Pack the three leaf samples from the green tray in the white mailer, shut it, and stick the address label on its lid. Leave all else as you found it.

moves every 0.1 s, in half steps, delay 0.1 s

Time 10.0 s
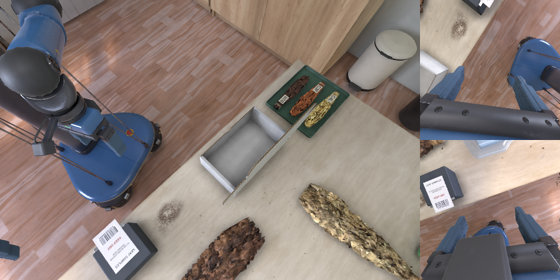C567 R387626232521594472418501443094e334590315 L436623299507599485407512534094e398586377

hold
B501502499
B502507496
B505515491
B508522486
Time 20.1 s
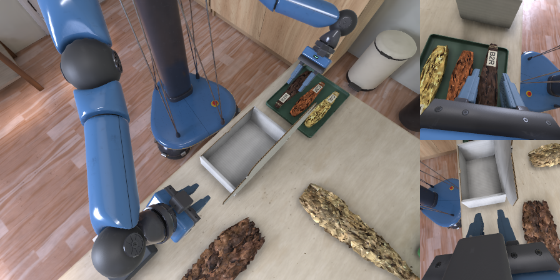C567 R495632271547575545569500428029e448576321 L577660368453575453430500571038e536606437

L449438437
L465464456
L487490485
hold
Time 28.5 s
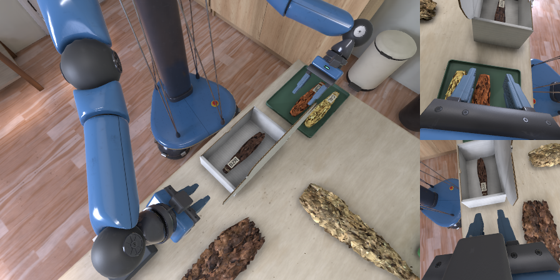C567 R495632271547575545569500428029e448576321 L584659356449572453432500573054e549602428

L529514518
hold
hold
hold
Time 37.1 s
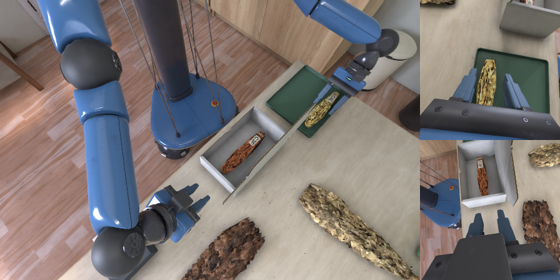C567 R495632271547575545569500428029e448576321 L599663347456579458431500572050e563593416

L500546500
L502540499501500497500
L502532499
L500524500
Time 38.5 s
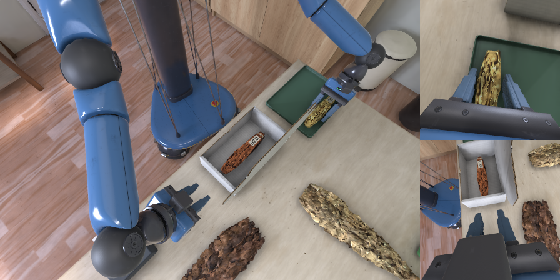C567 R495632271547575545569500428029e448576321 L599674346457581459431500572044e567589412

hold
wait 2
L490476507
L476454512
L452446507
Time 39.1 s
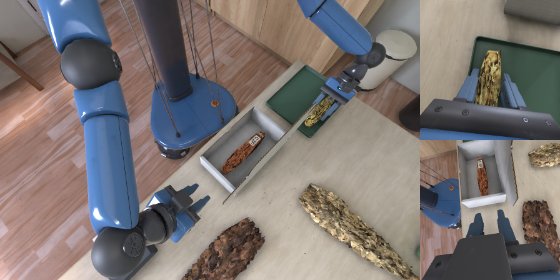C567 R496632271547575545569500428029e448576321 L597670347457581459431500572043e561594416

L430444497
L417446489
L413450483
L410452480
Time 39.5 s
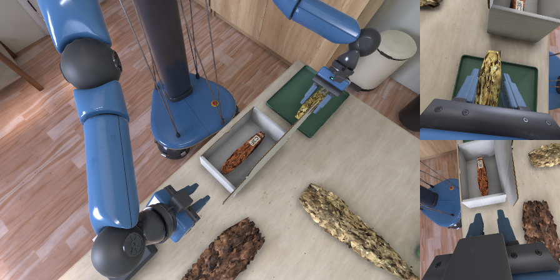C567 R495632271548575545569500428029e448576321 L582659346458581459431500572043e546602424

L409456476
L413466464
L416476453
L421486441
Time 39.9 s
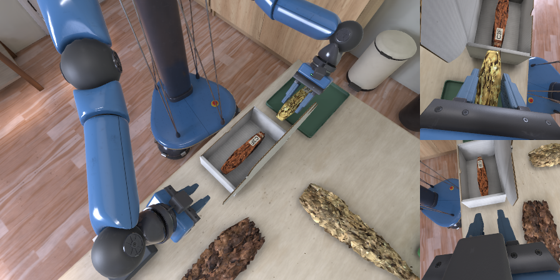C567 R495632271547575545569500428029e448576321 L563650340458581459431500572043e537605426

L425496434
L428500431
L428498431
L426498431
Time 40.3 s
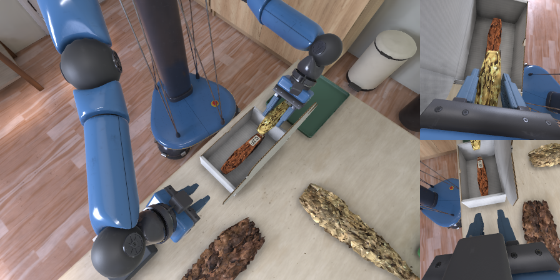C567 R495632271547575545569500428029e448576321 L546649326458581460431500572043e534603420

L426498431
L426498431
L430498432
L443498445
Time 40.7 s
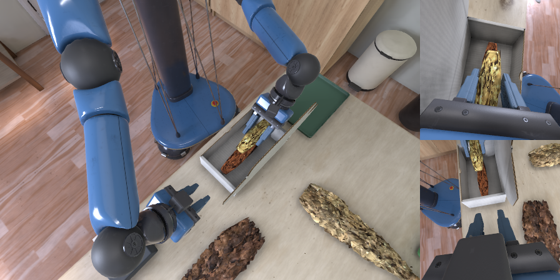C567 R495632271547575545569500428029e448576321 L529649311457581460431500572043e532600410

L458498461
L479498479
L494498494
hold
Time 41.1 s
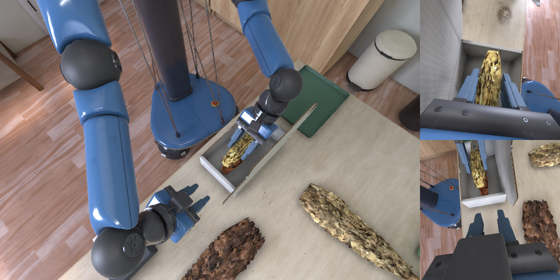C567 R495632271547575545569500428029e448576321 L521649303458581460431500572043e530598406

hold
L501522502
L501546502
L503558501
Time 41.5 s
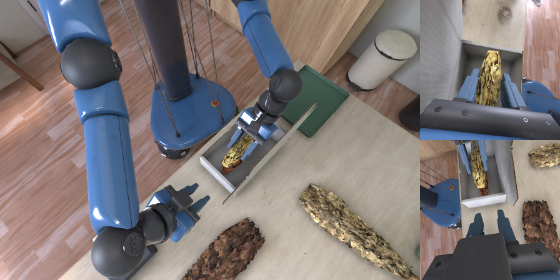C567 R495632271547575545569500428029e448576321 L521653304457581459431500572043e530598405

L502560499
L500550500500498500500
L501534502500498500515
L501516502
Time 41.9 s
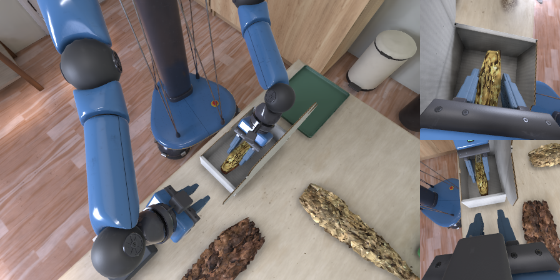C567 R495632271547575545569500428029e448576321 L521664303457581459431500572043e531597403

hold
hold
hold
hold
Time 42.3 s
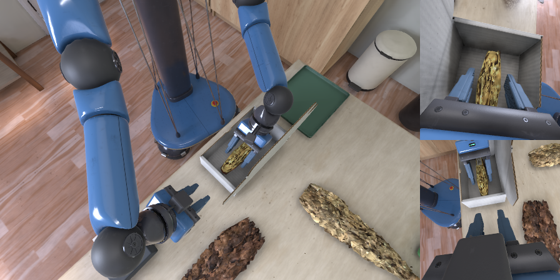C567 R495632271547575545569500428029e448576321 L522666304458581459430500572058e531597403

L506470506499502498500
L515440514497508497500
L525430526486526488500
L536434533475548474500
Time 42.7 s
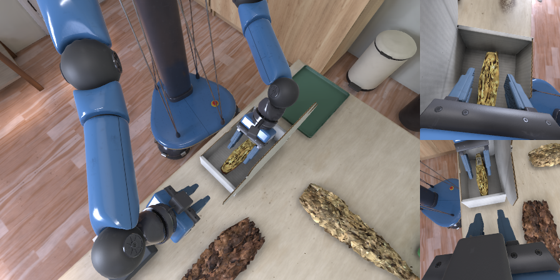C567 R495632271548575545569500428029e448576321 L525655306458581459438507578058e531599408

L541444537468564466500
L544454539463572463472
L543462537463574463500
L541462537463574461500
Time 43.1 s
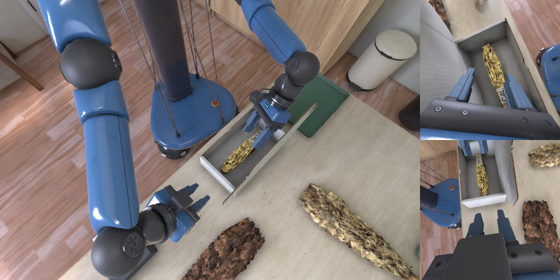C567 R495632271548575545569500428029e448576321 L534645315458581459489540591057e533602414

L541460537463574461500
L542462539463574461500
L544462539463574461500
L543460537463574461500
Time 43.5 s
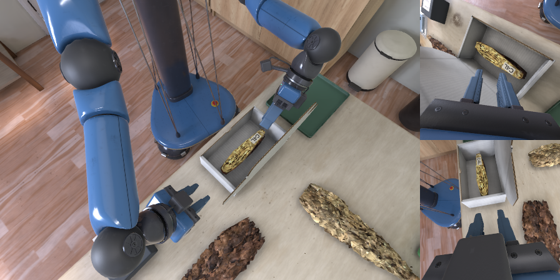C567 R495632271548575545569500428029e448576321 L544636323458581458549558564030e535603419

L543460537463574461500
L543462537463574461500
L545464536463574461500
R499496498 L550466532465572461500
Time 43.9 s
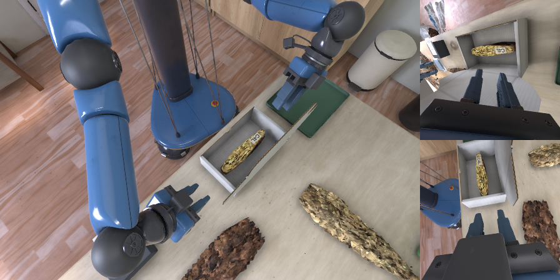C567 R495632271548575545569500428029e448576321 L554627331458581458587549508030e538603421

R497486484498500501500 L562472522465572461500
R502474472497500503500 L573478511463574461500
R538470480493500504500 L582484501463574461500
R573474498491500505500 L582492493465570463500
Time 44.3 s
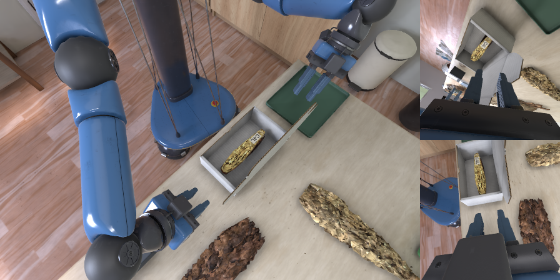C567 R498628267546577543569499428029e450572318 L569622334458581458584517449030e545600417

R573478506491500505500 L548504481475550472500
R556482503493500504500 L510514472486528483500
R528490502 L491512480493512492500
hold
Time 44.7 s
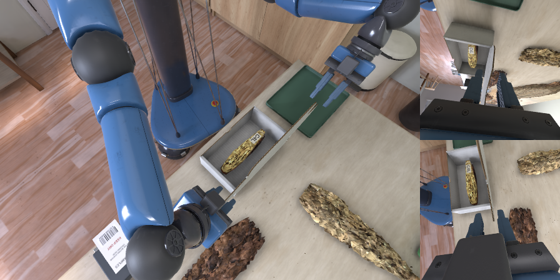C567 R511624267543581540569498428029e456571319 L575624329458581458569498428030e550597413

hold
hold
R508512506 L496512493
R516524512501500502500 L491524486503500501500
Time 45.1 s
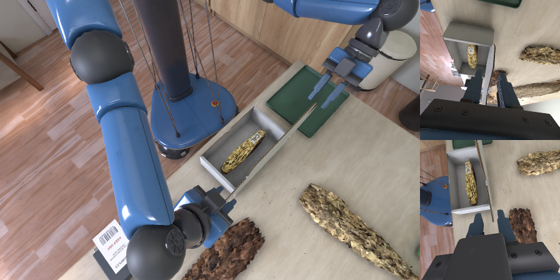C567 R511625268544581539569498428029e457570319 L574625328459581458569497428030e549598413

R517530515 L487530485
R517528514501500502478 L487528485501500502477
R515526514 L486526488
R514520510 L488520489501498502500
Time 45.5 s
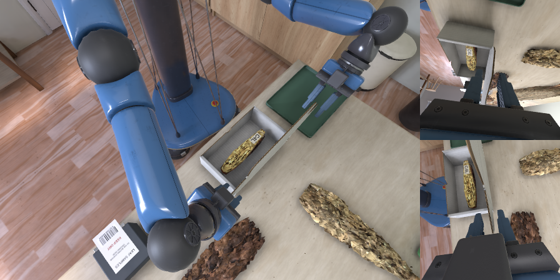C567 R515632271543581540569499428029e459571320 L571632325458581459569499428030e548597412

R509514508502500499500 L494512494
L499504498500500500500
R500500500500500500500
hold
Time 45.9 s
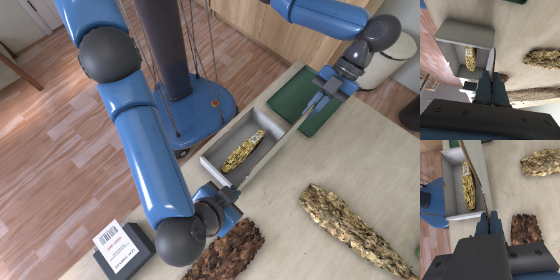C567 R516633271543581541569500428007e460570320 L571633324458581459569500428007e548597411

R498500501500500500497
hold
hold
R499500503500508500500 L499500503500492500500
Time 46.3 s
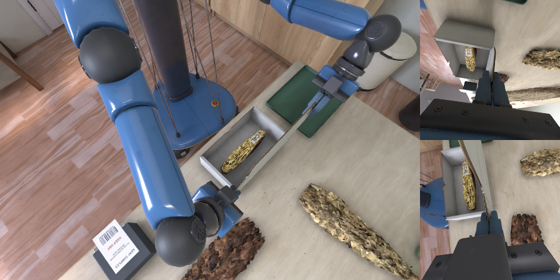C567 R516633271543581541569500428006e460570320 L571633324458581459569500428007e548597411

R495500506500518500500 L495500504500482500500
R494500508500528500500 L492500507500472500500
R493500511500534500500 L490500507500466500500
R493500511500536500500 L490500507500464500500
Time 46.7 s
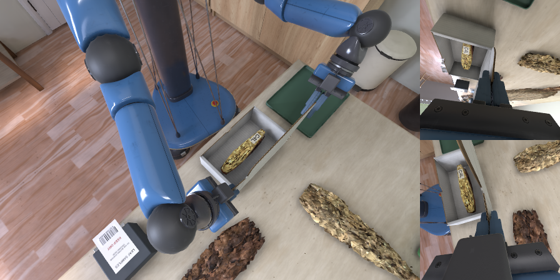C567 R515633273550581532554500416006e455581328 L569633325466581452582500443007e543601417

R495500510500538500500 L489500506500462500500
R495500510500538500500 L489500504500462500500
R495500512500538500500 L489500504499462498500
R497500511500536500500 L489500504499464498500
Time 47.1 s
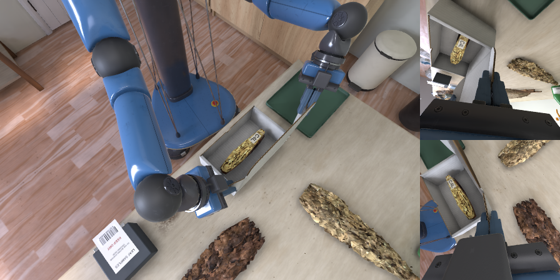C567 R513633275557581516528499404006e450592340 L567633326482581444595499468007e535605425

R498502513499536498500 L489500504498464501500
R500502513499536498500 L488500502498464501500
R500502513500536500500 L488500502500464500500
R500502513500536500500 L487500500500464500500
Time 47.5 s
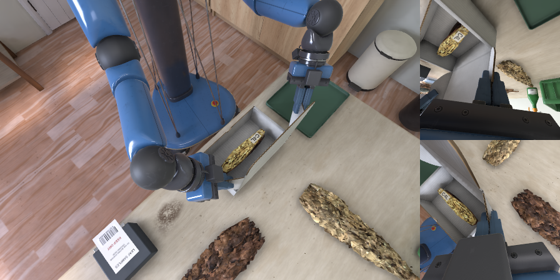C567 R513633278560580500501499400006e447598351 L564633327498580440600499495007e530606431

R500502513499536498500 L487500500498464501500
R502502514499536498500 L487502500497464499500
R502502512499536498500 L487500498497464499500
R504502511499536498500 L487500498498464501500
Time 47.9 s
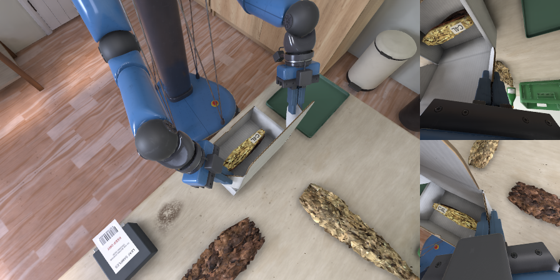C567 R513633280558579482473498404006e444603361 L562633327516579441597498523007e526607435

R504502511499536498500 L489502497498464501500
R504502513499536498500 L488502495498464501500
R506502513499536498500 L488502495498464501500
R506502513501534496500 L488502495498464501500
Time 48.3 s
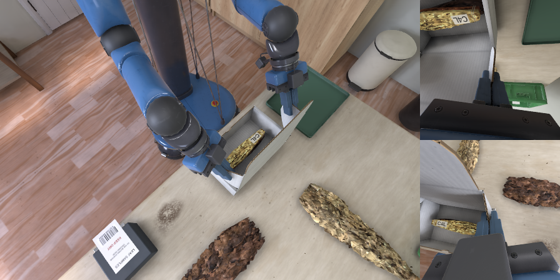C567 R514633283552578466447498415006e442605369 L559634327532578446587499549007e525607434

R506502511501534496500 L490502495496464501500
R507502510499536498500 L489502493496464501500
R506504511499534496500 L490502495496466499500
R496508514493520490500 L487508504489480493500
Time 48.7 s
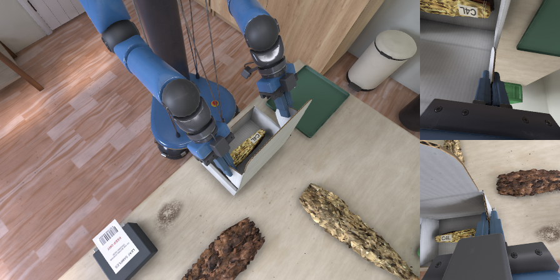C567 R515634285543576452426500433006e441606375 L557634326546576455570500571007e524607430

R487514519486504483500 L483512514485494486500
R482520522484498482500 L479518521483500485500
R479522521484500484500 L478520522483502485500
R479526521490500488500 L479524519488502487500
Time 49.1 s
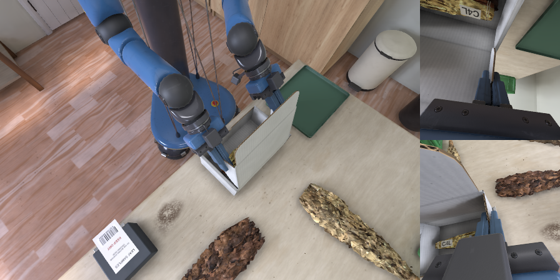C567 R512637289551563442424501435006e432608386 L553637329556564447568502573007e522608440

R481530519493498492500 L483526518491502490500
R482534516493498492500 L482530516491502492500
R484536516493498492500 L484534516491500492500
R486538515493500492500 L485534513491500492500
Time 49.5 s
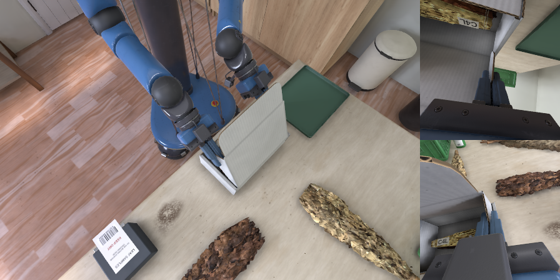C567 R508641293556555438425502434007e428608392 L550641333559556442569503573007e522608446

R487538512496500493500 L487536512491502492500
R490536509496498495500 L490534509492502494500
R492532507496498495500 L494530506494502495500
R495530506496498495500 L495526506496500495500
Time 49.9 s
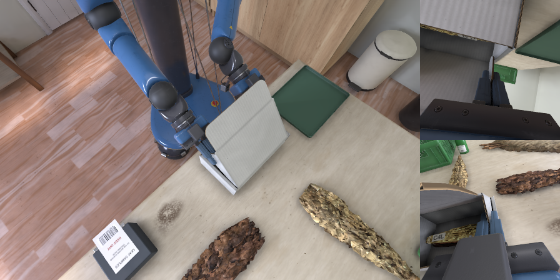C567 R506648296561546435426504433007e424607397 L547648335562547437570504572007e523608450

R497526503497500497500 L497522503496500495500
R498518501500500500500 L498514501497502499500
hold
hold
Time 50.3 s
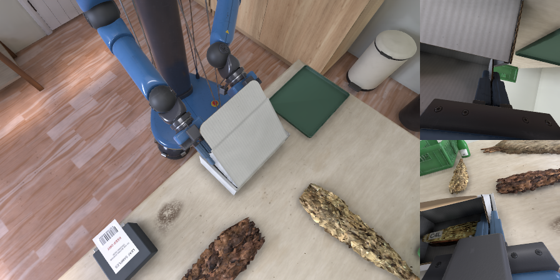C567 R505650296562542434426504433006e423607398 L546651336563543435570504571007e523608451

L501504497503500501513
hold
hold
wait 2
L502500499
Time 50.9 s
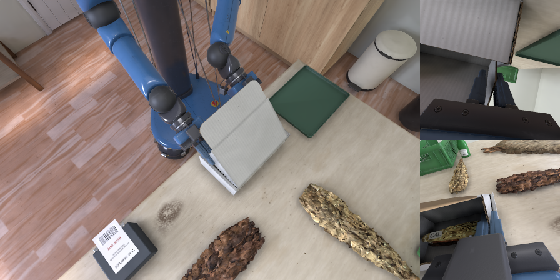C567 R505650296562542434426504433006e423607398 L546651336563544436570504571020e523608450

L497498505
L481486521500498500500
L465472541497498505500
L470464558491494524500
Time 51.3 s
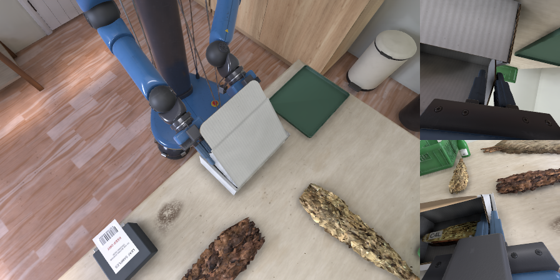C567 R505650296562543434426504433006e423607398 L543649339563544436570505572020e525607454

L490462568482488550500
L515466569477478572500
L531470566477472585540
L535474552479468586540
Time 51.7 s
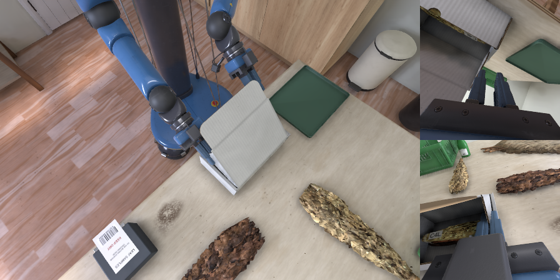C567 R505650296562543434426504433006e424607398 L543641354548560436550541576020e525604473

L534478535483464585540
L532484515486462588540
L532496482490456595540
L532504450498452599540
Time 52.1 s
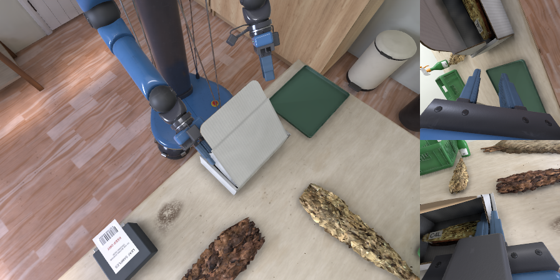C567 R505650296562543434426504433006e424607398 L551637360519576438490565576051e513604468

L533508431507450601535
L533510425512450599500
L535508424521448598500
L533506427528450596500
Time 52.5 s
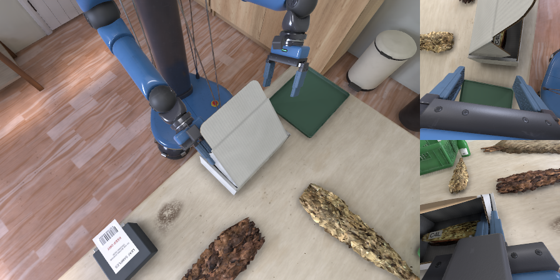C567 R505650296562543434426504433006e423607398 L558639345481580443425525561093e527607439

L532504429535452592500
L528506428540456586500
L515508428538464574500
L503510430536472562500
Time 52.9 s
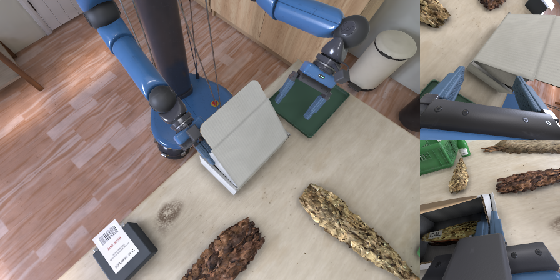C567 R505650296562543434426504433006e423607398 L564640329447570452415455528093e546600416

L478518429528480543500
L448526428515488520500
L425532429
L419534431500500500500
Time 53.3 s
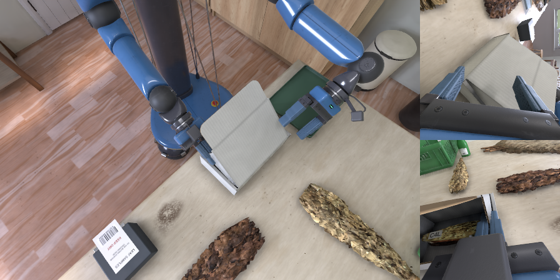C567 R505650296562543434426504433006e424607398 L557644313434561456429430508093e550592402

L428532439
L443526451499500498500
L462522472
R499506498503500501514 L479518494
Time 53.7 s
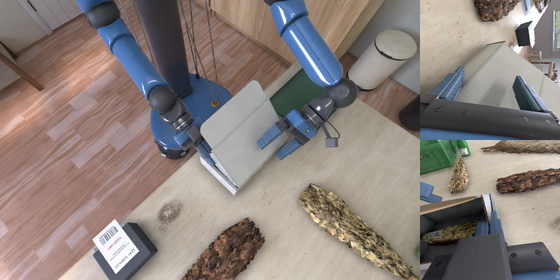C567 R505650296562543434426504433006e424607398 L542650301434561457430429508093e547588394

L491512505
hold
hold
hold
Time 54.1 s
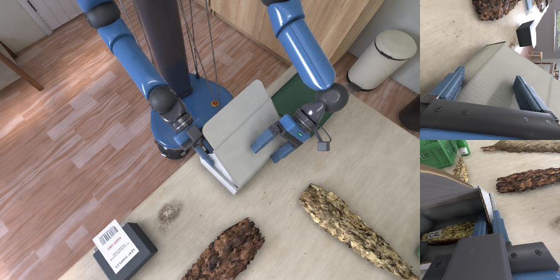C567 R505651296562544434426504433020e424607398 L541651301434561456429430508093e547588395

hold
hold
R481486521
R465472541501500502500
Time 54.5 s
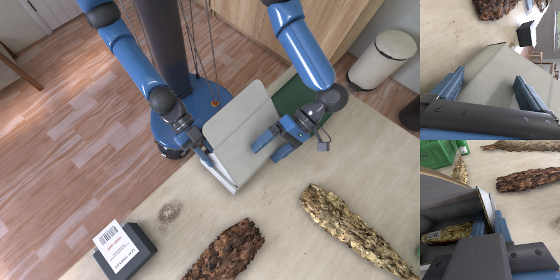C567 R505651296561544434426504433020e422607400 L541652301434561456429430508093e547588395

R461460554509498510500
R465450561519498519500
R473442567526498530500
R481436567530496537520
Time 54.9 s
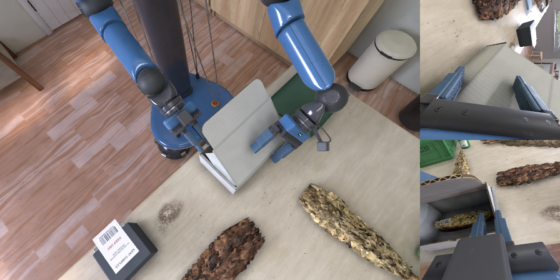C567 R497641309557556440426503433020e415604408 L541652301434561456429430508093e547588395

R491428559532496536500
R506420553529498531500
R532424547522498522500
R557434541516498516500
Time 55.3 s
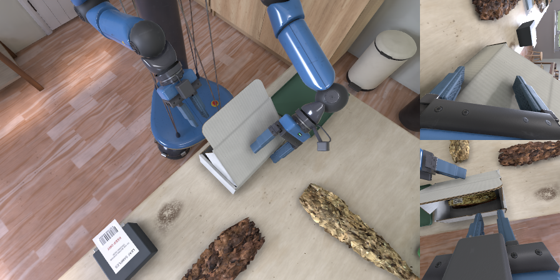C567 R496625322542579456427500432040e420607398 L541652301434561456429430508093e547588395

R578450536
R590464532503498503500
R577474526
R557480520
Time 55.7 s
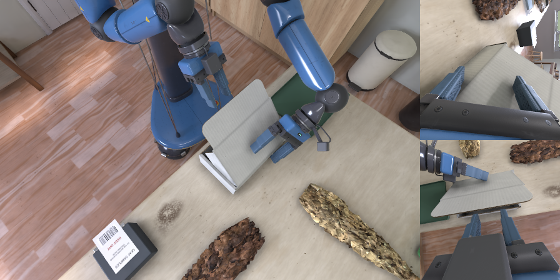C567 R513615329537584460428500431040e434608386 L541652301434561456429430508093e547588395

R531490511
hold
hold
hold
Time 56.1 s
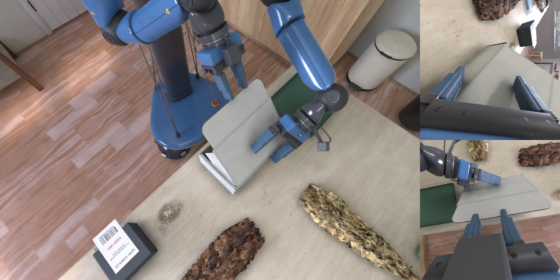C567 R519613331538584461428500431040e437608385 L541652301434561456429430508093e547588395

hold
R505508496500502500500
R508514491
R503516497
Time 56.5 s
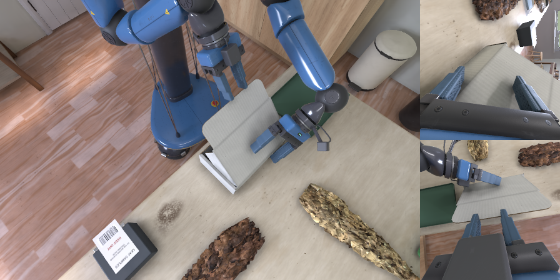C567 R520615330537584460427500431040e437608384 L541652301434561456429430508093e547588395

R495518506
R489524512
R486532515
R487538512
